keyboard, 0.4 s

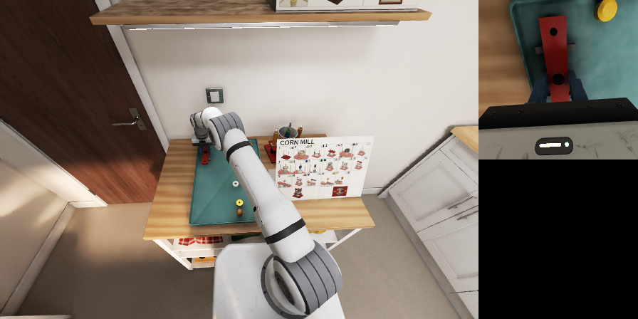R -192 751 693, 0 100 0, 100 0 6, 32. Base. Head -2 50. Camera 1638, 0 76 65, 100 0 0

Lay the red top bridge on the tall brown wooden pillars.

> d37 r44 s1 e7 x31
